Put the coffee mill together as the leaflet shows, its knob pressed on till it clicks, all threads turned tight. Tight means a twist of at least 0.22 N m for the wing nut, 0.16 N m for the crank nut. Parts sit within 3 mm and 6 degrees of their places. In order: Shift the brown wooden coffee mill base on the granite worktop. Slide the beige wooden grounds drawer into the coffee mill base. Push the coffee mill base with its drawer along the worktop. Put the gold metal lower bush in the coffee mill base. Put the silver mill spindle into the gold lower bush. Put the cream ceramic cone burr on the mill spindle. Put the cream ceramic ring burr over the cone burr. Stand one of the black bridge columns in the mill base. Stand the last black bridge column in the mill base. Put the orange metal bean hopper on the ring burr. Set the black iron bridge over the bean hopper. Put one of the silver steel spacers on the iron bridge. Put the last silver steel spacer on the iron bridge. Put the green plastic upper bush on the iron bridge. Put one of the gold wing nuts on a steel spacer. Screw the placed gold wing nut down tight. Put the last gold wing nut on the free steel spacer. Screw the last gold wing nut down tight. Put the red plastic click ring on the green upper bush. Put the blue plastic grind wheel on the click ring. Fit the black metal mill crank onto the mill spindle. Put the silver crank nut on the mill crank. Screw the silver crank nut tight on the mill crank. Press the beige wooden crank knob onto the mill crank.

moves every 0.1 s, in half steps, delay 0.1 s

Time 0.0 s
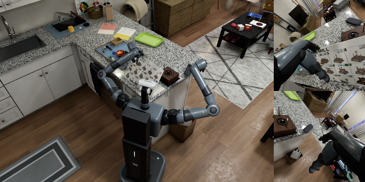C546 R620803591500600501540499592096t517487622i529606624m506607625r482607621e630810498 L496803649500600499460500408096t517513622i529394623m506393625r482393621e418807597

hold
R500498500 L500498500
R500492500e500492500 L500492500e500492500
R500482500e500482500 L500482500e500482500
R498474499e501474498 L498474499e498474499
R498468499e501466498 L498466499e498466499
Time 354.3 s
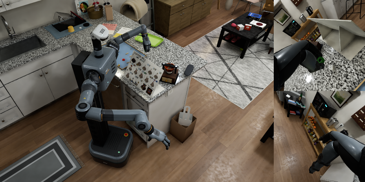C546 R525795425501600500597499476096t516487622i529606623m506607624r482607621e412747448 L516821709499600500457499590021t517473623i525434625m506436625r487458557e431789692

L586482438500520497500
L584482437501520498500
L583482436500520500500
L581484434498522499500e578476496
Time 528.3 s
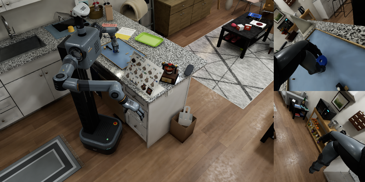C546 R487774465501600500597499474096t516487622i529606623m506607624r482607621e375725490 L426861769500600500455500589037t517483624i526429625m506430624r487459558e380771728

L593458465500496500500r500499499
L594462463500496500500
L593466462e517492511
L592466459498498499500e524494512
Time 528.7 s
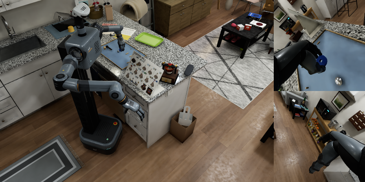C546 R487774465501600500597499474096t516487622i529606623m506607624r482607621e375725490 L446852762499600501453499588037t517483624i526429625m506430624r486458557e381769729

L592466456498496499500e528498510
L592468453e531500510
L593468452500498500500e538502510
L593468452501496498500e539502509
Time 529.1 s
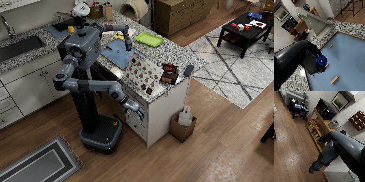C546 R487774465501600500597499474096t516487622i529606623m506607624r482607621e375725490 L467845751499600500451499587037t517483624i526429625m506430624r486458557e387768731

L590470449e542502508
L588470448498498499500t502489499r500499500e546504506
L588470445498498499500e552504506
L586472444500496500500
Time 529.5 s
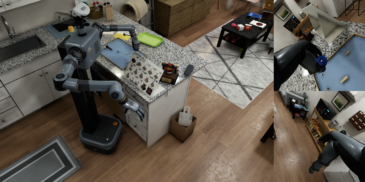C546 R487774465501600500597499474096t516487622i529606623m506607624r482607621e375725490 L487838740500600500450500586037t517482624i526429625m506430624r486457557e397768733

L585472443
L585472440500498497500i499507498m500504499
L583472439500498497500t501488498i499508498
L582472437500496500500t501487498m500505499
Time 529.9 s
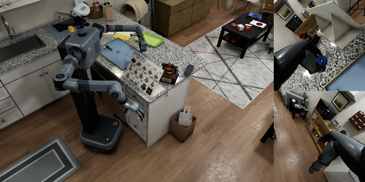C546 R487774465501600500597499474096t516487622i529606623m506607624r482607621e375725490 L506833727500600500448500585037t517482624i526429625m506430624r486457557e410769733

L583472436
L581474434500498497500
L579474430500498497500e567496484
L578474429500496500500
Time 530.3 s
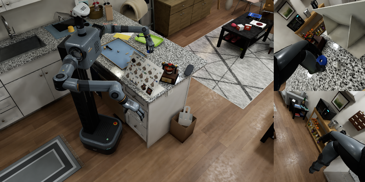C546 R487774465501600500597499474096t516487622i529606623m506607624r482607621e375725490 L524827712500600500446500584036t517482624i526429625m506430625r486457557e425770731

L575474429
L575476427500498497500
L573478425500496497500
L572478424
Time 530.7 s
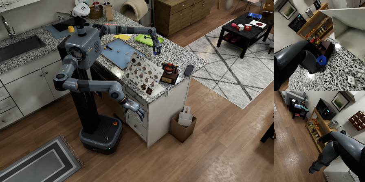C546 R487774465501600500597499474096t516487622i529606623m506607624r482607621e375725490 L542821696499600500444500583036t517482624i526429625m506430625r486457557e441769725

L571478421
L570480420500496497500
L567484418
L563486419500496500500
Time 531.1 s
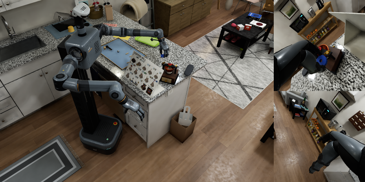C546 R487774465501600500597499474096t516487622i529606623m506607624r482607621e375725490 L557817679500600500442500581036t517482624i526429625m506430625r486457557e456770713

L556488427
L546494437500498497500
L533502452500498497500
L521508471
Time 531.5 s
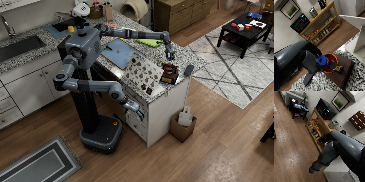C546 R487774465501600500597499474096t516487622i529606623m506607624r482607621e375725490 L569815663500600500441500580036t517482624i526429625m506430625r486457557e469767699

L513508484t502488498m500504498
Lt502490499i500506499m500503499
hold
hold
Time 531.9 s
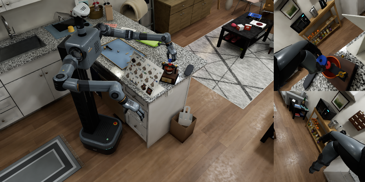C546 R487774465501600500597499474096t516487622i529606623m506607624r482607621e375725490 L572816660500600500440500580037t518482624i526429625m506430624r486457557e472766694

Lt501490498
L499502502
L499504504
L499510504499498502500
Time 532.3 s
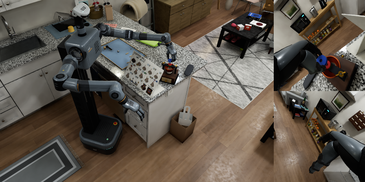C546 R487774465501600500597499474096t516487622i529606623m506607624r482607621e375725490 L571816661501600500440500580037t518482624i526429625m506430625r486457557e472767694

L500514503
L500514500
L500510500
L500508500
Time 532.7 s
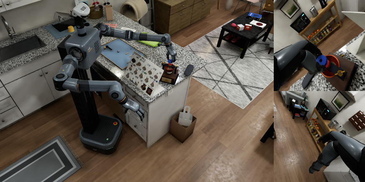C546 R487774465501600500597499474096t516487622i529606623m506607624r482607621e375725490 L571819661500600499440500580037t518482623i526429625m506430625r486457557e472767693

L500508500
L500508500
L499508502
hold
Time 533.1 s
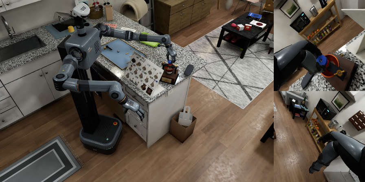C546 R487774465501600500597499474096t516487622i529606623m506607624r482607621e375725490 L572821661500600499439500580037t518482623i526429625m506430625r486457557e472768692

Lt500490499
hold
L498500499
hold
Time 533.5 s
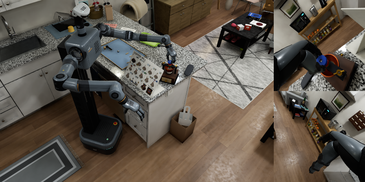C546 R487774465501600500597499474096t516487622i529606623m506607624r482607621e375725490 L571822661500600499439500580037t517482624i526429625m506430625r486457557e472768692

L500502500
L500504500503502500500
L500506500
L500508500501500498500
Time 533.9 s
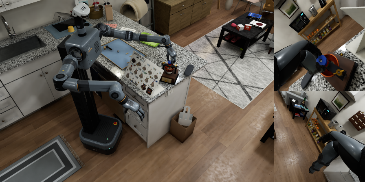C546 R487774465501600500597499474096t516487622i529606623m506607624r482607621e375725490 L571822661500600501440500580037t517482624i526429625m506430625r486457557e472768692

L500508500
L498508499
L500506500
L500508500
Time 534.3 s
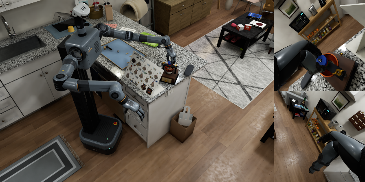C546 R487774465501600500597499474096t516487622i529606623m506607624r482607621e375725490 L571824661501600501440500580037t517482624i526429625m506430625r486457557e471769692

L500506500
hold
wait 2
L499500502
L497502500
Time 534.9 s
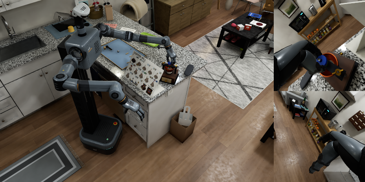C546 R487774465501600500597499474096t516487622i529606623m506607624r482607621e375725490 L571825661501600501440500580037t517482624i526429625m506430625r486457557e471769691

L498504499
L500504500t501493499i500505499m500502499
Lt500498500i500502500m500501500
L500500500t500501500i500499500m500499500
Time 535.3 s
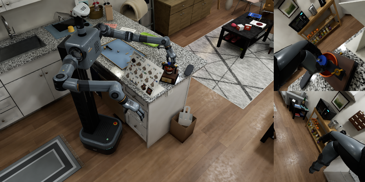C546 R487774465501600500597499474096t516487622i529606623m506607624r482607621e375725490 L571826661501600501440500580037t517482624i526429625m506429625r486457557e471769691

L500500500t500501500m500499500
Lt500502500i500498500m500498500
Lt500502500i500497500m500497500
Lt500505500i501493500m500493500r500501501
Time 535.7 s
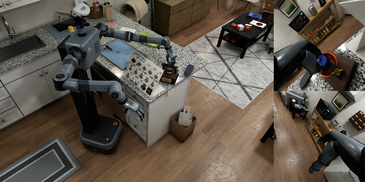C546 R487774465501600500597499474096t516487622i529606623m506607624r482607621e375725490 L571826661501600501440500580041t517485624i526427625m506428625r486457557e471769691

Li501492500m500492500r500501505
Lt500502500
Lr500501505
L500498500t500499500i500500499r500501505
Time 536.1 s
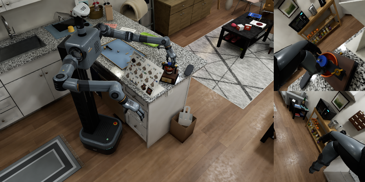C546 R487774465501600500597499474096t516487622i529606623m506607624r482607621e375725490 L571826661501600501440500580053t517489624i527419625m506419625r487458561e471769691

L500486500r500501504
L499472502r500501503
L499458502
L500450500
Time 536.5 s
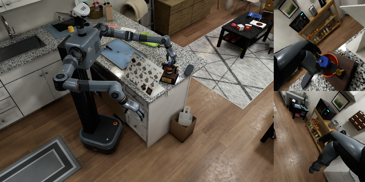C546 R487774465501600500597499474096t516487622i529606623m506607624r482607621e375725490 L571822661501600501440500580052t517488624i527419624m506419625r487459566e471769692

L500464500
hold
hold
hold
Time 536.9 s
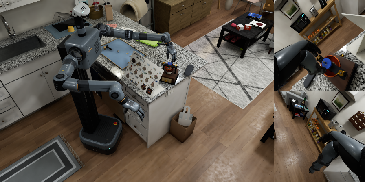C546 R487774465501600500597499474096t516487622i529606623m506607624r482607621e375725490 L571816661501600501440500580052t517488624i527419624m506419625r487460566e471767694

hold
L500480500
L497458500
L499440502
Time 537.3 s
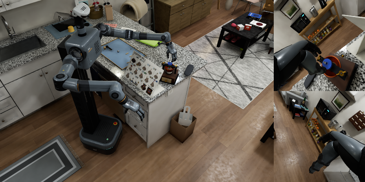C546 R487774465501600500597499474096t516487622i529606623m506607624r482607621e375725490 L571813661501600501440500580052t517488624i527419624m506419625r487460566e471767694

L499430502
L500422500
L500424500
L500452500
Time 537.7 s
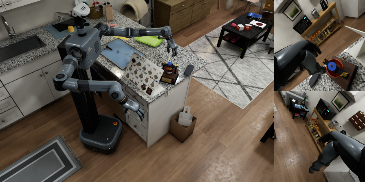C546 R487774465501600500597499474096t516487622i529606623m506607624r482607621e375725490 L571797661501600501440500580052t517488624i527419624m506419625r487460566e472762697

hold
hold
hold
hold
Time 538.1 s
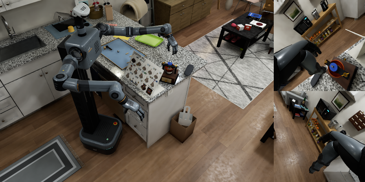C546 R487774465501600500597499474096t516487622i529606623m506607624r482607621e375725490 L571794661501600501440500580052t517488624i527419624m506419625r487460566e473760697

hold
R500508500e500508500 L498508499e499504504
R500524500e500524500 L498524499e499520504
R500540500e500538500 L500540500e499536502
R500550500e500544500 L501550498e500544500
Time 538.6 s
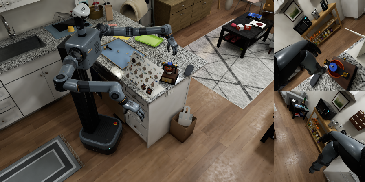C546 R487777465501600500597499474096t516487622i529606623m506607624r482607621e375728490 L571796661501600501440500580052t517488624i527419624m506419625r487460566e473762698

R500550500e500544500 L503550500e500546500
R500546500e500544500 L500548500e500546500
R500542500e500544500 L499542502e500544500
R499542502e500544500 L499540502e500542500
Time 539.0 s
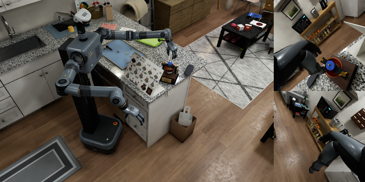C546 R487788465501600500597499474096t516487622i529606623m506607624r482607621e375738490 L571807661501600501440500580052t517488624i527419624m506419625r487460566e473772698

R497536500e500542500 L500536500e500540500
R500522500e500532500 L500522500e502532501
hold
hold
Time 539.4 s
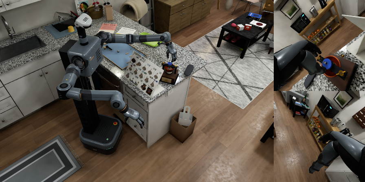C546 R487796465501600500597499474096t516487622i529606623m506607624r482607621e375747490 L571815661501600501440500580052t517488624i527419624m506419625r487460566e473781698

hold
L497502500
hold
L499494502t500504500i500495501m500495500
